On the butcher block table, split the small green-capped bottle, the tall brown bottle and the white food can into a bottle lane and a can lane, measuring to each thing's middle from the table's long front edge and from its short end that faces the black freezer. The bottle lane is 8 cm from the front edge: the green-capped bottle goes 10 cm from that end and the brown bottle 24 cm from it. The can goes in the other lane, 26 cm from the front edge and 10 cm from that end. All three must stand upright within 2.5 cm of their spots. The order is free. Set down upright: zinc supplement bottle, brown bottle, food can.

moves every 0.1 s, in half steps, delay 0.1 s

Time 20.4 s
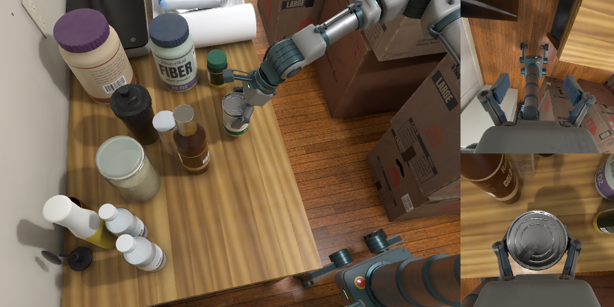C564 R500676368447584491483500598073e602605398 L547628233501600499464501593096e600585174

hold
hold
hold
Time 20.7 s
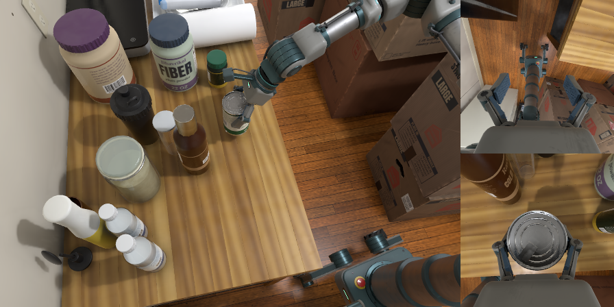C564 R500676368447584491483500598073e602605398 L547628233501600499464501593096e600585174

R503492484
R504492464
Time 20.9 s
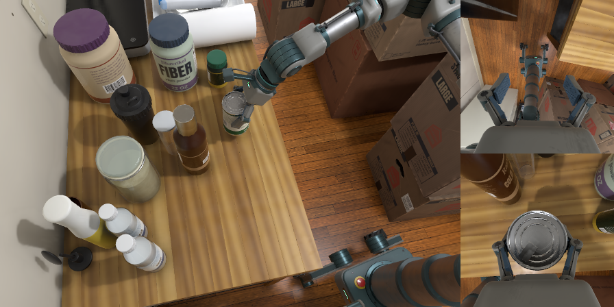C564 R500676367447584491483500598073e602605398 L547628233501600499464501593096e600585174

R505494438502498502500
R506494417
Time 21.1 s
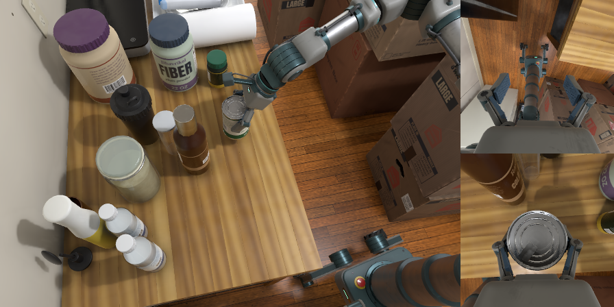C564 R500676360446584491482499598073e600607398 L547628233501600499464501593096e600585174

R503494400500496500500
R500494394
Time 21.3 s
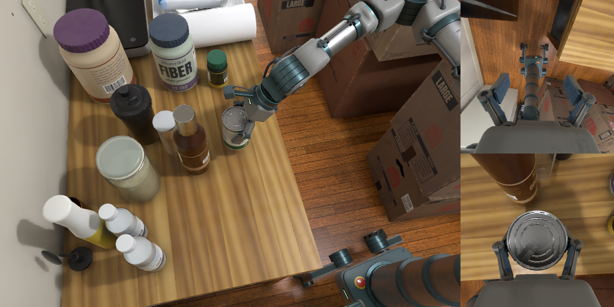C564 R500675350446584490481499598073e596612397 L547628233501600499464501593096e600585174

R499494393498496500500
R497494393
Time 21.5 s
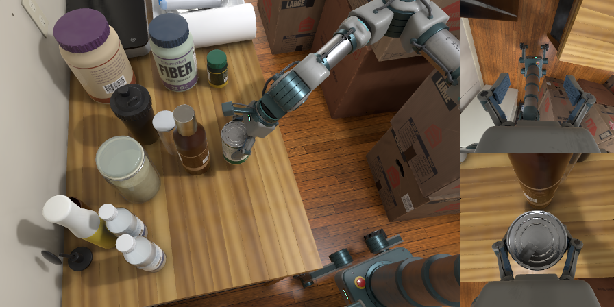C564 R499675338447584489480500598073e590620395 L547628233501600499464501593096e600585174

R493494392
R491494392500496502500
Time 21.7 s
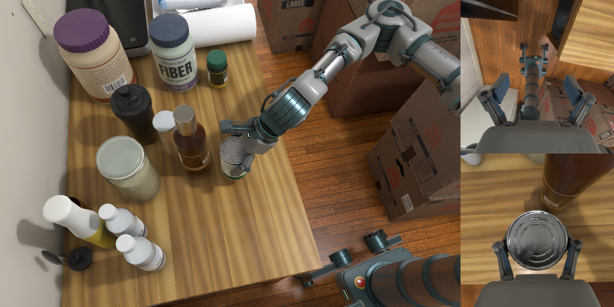C564 R498675327447584489479500598073e584629390 L547628233501600499464501593096e600585174

R486494393e432570434
R482494394500496500500e430558426
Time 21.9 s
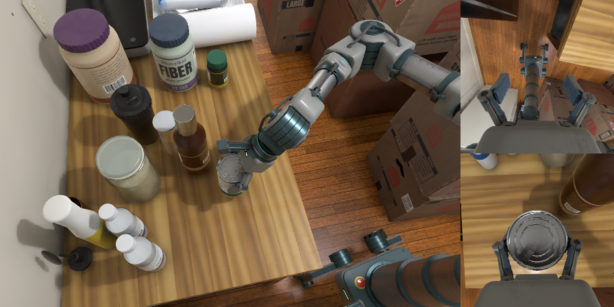C564 R496675315447584488478500597073e576637383 L547628233501600499464501593096e600585174

R478494395e433548420
R473494398
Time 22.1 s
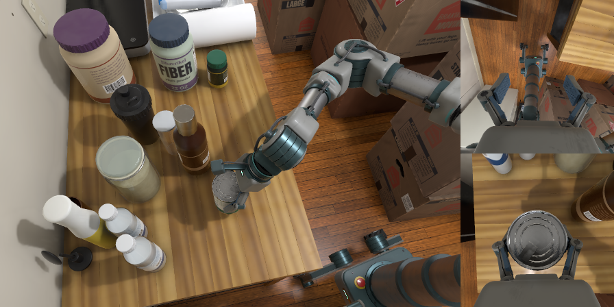C564 R493675304447584488476499597073e569642374 L547628233501600499464501593096e600585174

R473500400500496502500
R473508406
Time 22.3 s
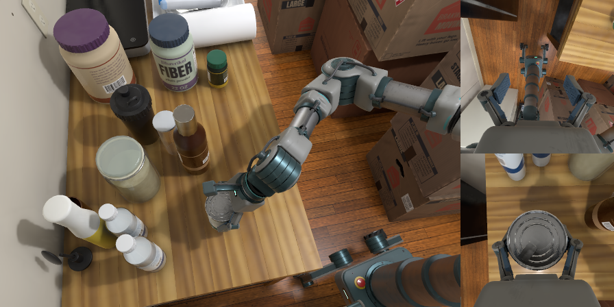C564 R490676293447584487475499597073e563646365 L547628233501600499464501593096e600585174

R479522426
R488532450498498500500
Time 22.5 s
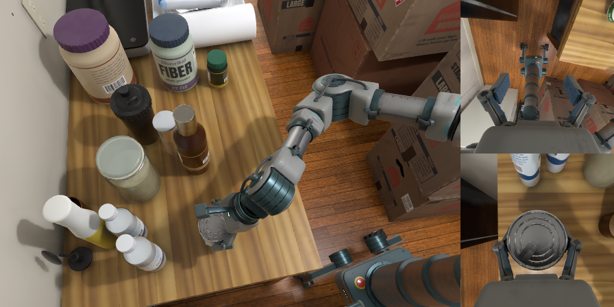C564 R487679284447584487475499597073e559649357 L547628233501600499464501593096e600585174

R497532477
R501526494
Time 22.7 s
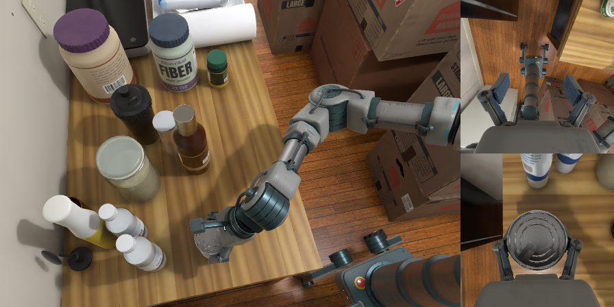C564 R486683280448584486474500597073e559651354 L547628233501600500464501593096e600585174

R504518501
R504510501
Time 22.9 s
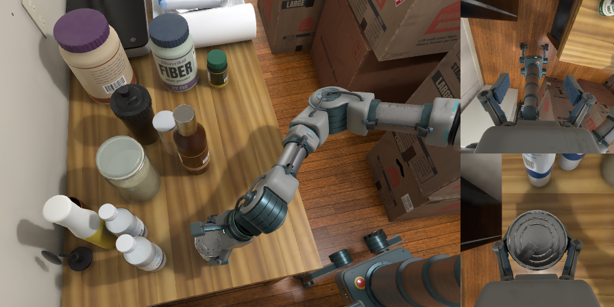C564 R486685280447584486474500597073e559652354 L547628233501600499464501593096e600585174

R504504501
hold
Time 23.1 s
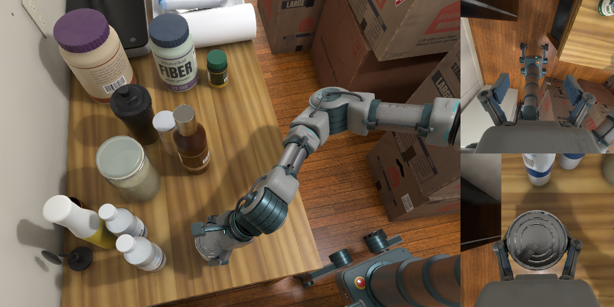C564 R486685280447584486474500597073e559652354 L547628233501600499464501593096e600585174

R504504501
hold
R504506501500500500523
